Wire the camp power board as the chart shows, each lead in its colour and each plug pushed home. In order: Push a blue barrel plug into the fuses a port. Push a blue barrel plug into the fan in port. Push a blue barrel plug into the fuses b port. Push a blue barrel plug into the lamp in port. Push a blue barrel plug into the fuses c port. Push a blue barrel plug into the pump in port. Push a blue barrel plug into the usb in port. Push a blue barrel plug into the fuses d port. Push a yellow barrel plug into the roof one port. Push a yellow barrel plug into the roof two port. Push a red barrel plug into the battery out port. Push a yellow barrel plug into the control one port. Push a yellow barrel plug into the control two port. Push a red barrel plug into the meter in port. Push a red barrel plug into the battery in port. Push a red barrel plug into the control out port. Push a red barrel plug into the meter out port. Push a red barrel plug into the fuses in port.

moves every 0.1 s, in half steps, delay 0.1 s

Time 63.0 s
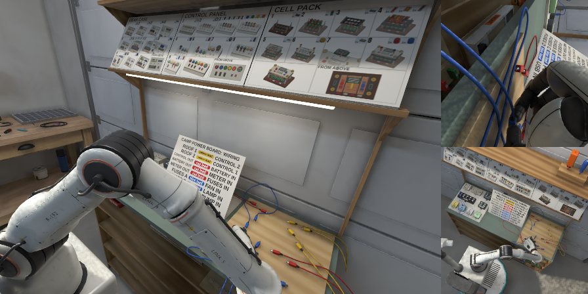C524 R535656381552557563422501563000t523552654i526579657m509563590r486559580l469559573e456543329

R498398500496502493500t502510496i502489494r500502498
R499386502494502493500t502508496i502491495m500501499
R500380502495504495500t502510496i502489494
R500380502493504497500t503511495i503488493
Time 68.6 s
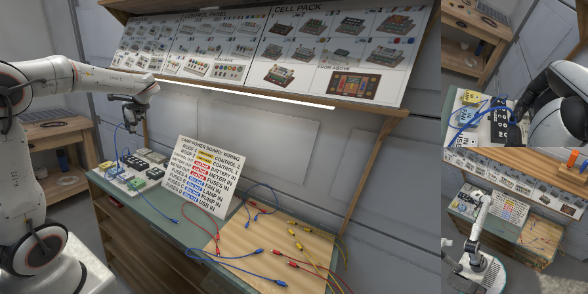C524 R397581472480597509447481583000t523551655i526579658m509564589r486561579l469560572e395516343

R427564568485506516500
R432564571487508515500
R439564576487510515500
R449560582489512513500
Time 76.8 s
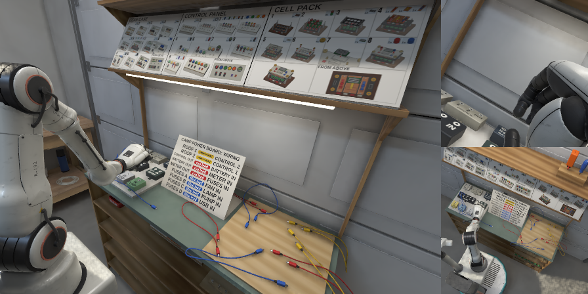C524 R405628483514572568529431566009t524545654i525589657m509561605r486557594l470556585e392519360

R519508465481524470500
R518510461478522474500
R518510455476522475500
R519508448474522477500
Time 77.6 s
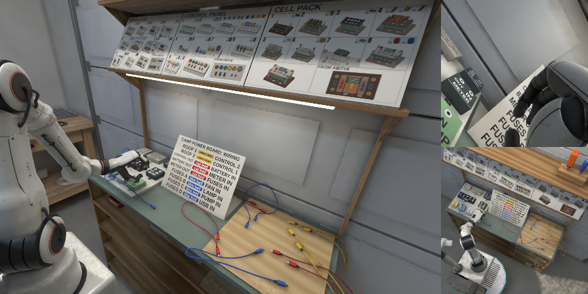C524 R416632460558576529531447579009t524545654i525589657m509561605r486557594l470556585e388517352

R522510452462526496500
R525508457461528501500
R525508459462530505500
R525508459461530511500
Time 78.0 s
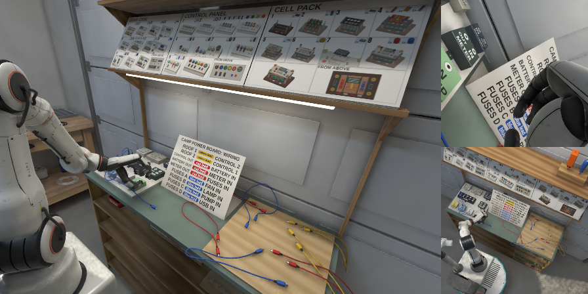C524 R422635447562578495546468583009t524545654i525589657m509561605r486557594l470556585e388517351

R526506461464528514500
R525504466469526517500
R520504473475522516500
R511502485486512509500
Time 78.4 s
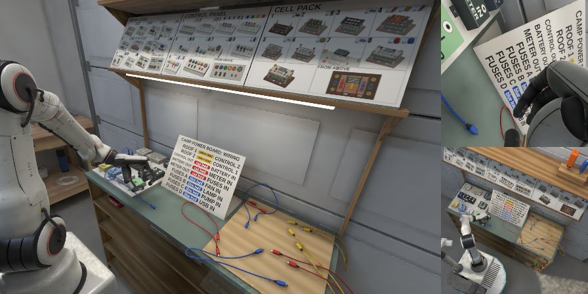C524 R426637438549580464564495576009t524545654i525589657m509561605r486557594l470556585e389518354

hold
hold
hold
hold
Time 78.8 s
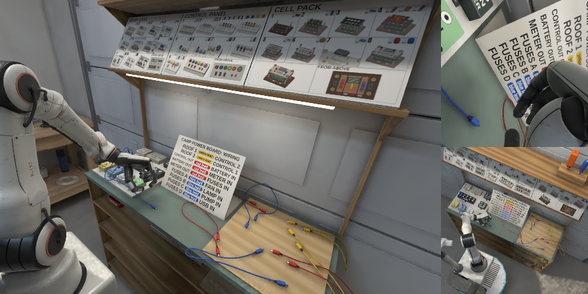C524 R427637436546579459567500574009t524545654i525589657m509561605r486557594l470556585e390518355

R501500498
R503500495
hold
hold
R501498498
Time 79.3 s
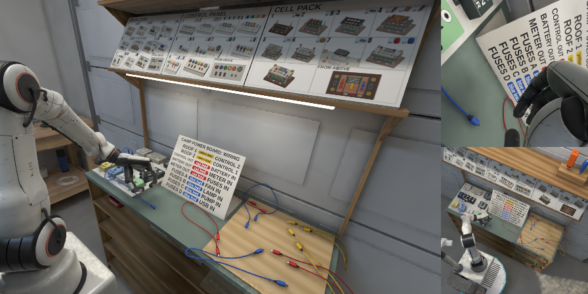C524 R427637436546579459567500574009t524545654i525589657m509561605r486557594l470556585e390518355

hold
R503506497500498498500
R510528498493494489500
R518552496489490478500
R521570495485484471500
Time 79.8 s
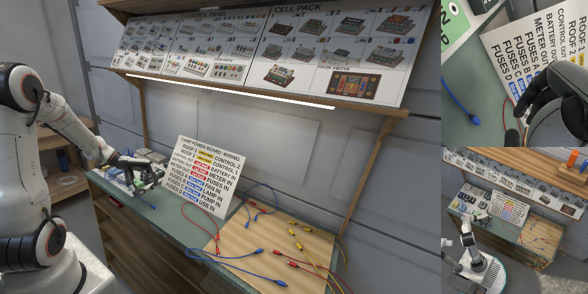C524 R429641436551575458565498576009t524545654i525589657m509561605r486557594l470556585e389519358

R521578493483480471500
R513576495485482479500
R507564496487486487500
R505544497490492494500
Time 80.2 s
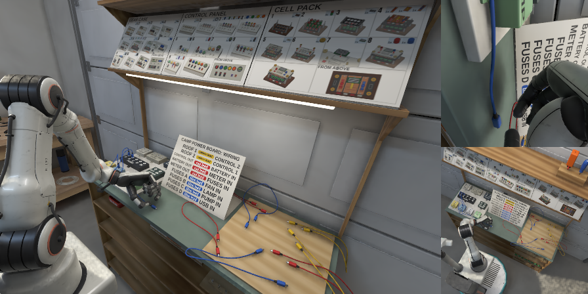C524 R433656435569558457554497584009t524545654i525589657m509561605r486557594l470556585e384527378

R503528497495498497500
R501512498
R500502498
hold
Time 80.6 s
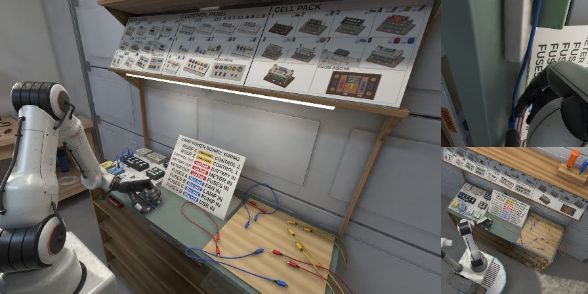C524 R434662435571555456553499585009t524545654i525589657m509561605r486557594l470556585e383531385

hold
Rt501503500i501496500
Rt501504500i501495500
hold
Rt500503500i500495500
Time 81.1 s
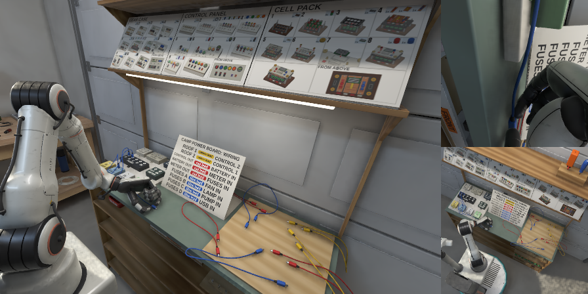C524 R434661435571555457553499585006t524547654i526586657m509561605r486557594l470556585e383531385

Ri500495500
Rt500503501i500495500
Rt500503500i500494499
Rt501504500i501494499
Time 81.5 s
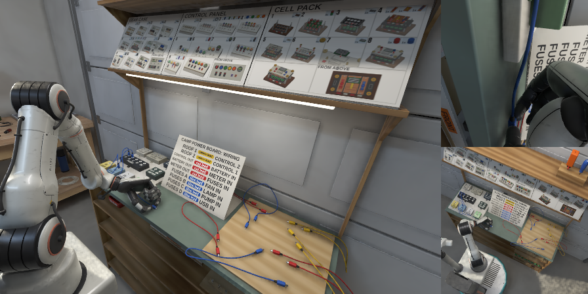C524 R434661435571555457552499585001t524550655i525582657m509561605r486557594l470556585e383531385

Rt501502499i501496498r500500499l500500499
Rt501507496i501493495m500500496r500500496l500500497
Rt502511494i502488493l501500496
Ri502489494m500500495r500500496l501501496
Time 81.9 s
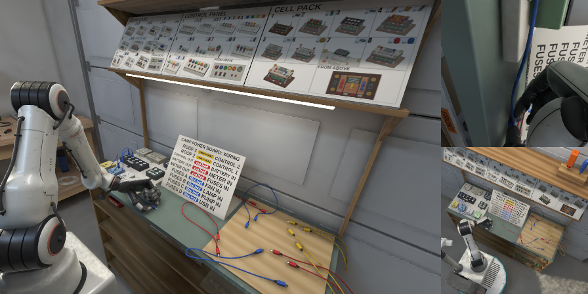C524 R434661435571555457553499585000t524551654i526580657m509561604r486557593l470556583e383531385

Ri502490495m500500495r500500496l501501496
Ri502489494r500500496
Rm500500496r500501496l500501497
Rm500500496r500501496l500501497
